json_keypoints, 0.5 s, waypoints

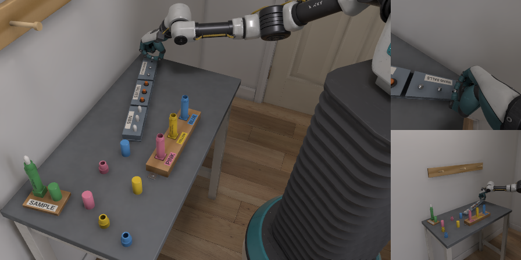R 449 -677 36, 0 0 -100, 65 -76 0, 2, tips 18 31 106, 19 54 108, 7 44 69, -10 40 61, -21 39 55. Base. Camera 817 430 833, -32 -63 -71, -91 41 5
{"arm": {"points": [449.4, -677.3, 156.4, 442.1, -669.0, 36.4, 456.6, -686.0, 36.4], "thumb": [17.9, 31.5, 106.2], "index": [19.3, 54.1, 107.7], "middle": [6.5, 43.6, 69.3], "ring": [-10.0, 40.3, 61.5], "little": [-21.5, 39.5, 55.5]}, "base": [0.0, 0.0, 0.000]}

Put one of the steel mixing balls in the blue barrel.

{"arm": {"points": [455.2, -569.6, 196.4, 447.6, -562.0, 76.5, 460.9, -577.8, 76.4], "thumb": [18.2, 32.9, 105.2], "index": [19.9, 50.9, 106.2], "middle": [6.6, 44.6, 66.6], "ring": [-10.0, 41.3, 59.2], "little": [-21.4, 40.4, 54.0]}, "base": [0.1, 0.1, 0.000]}
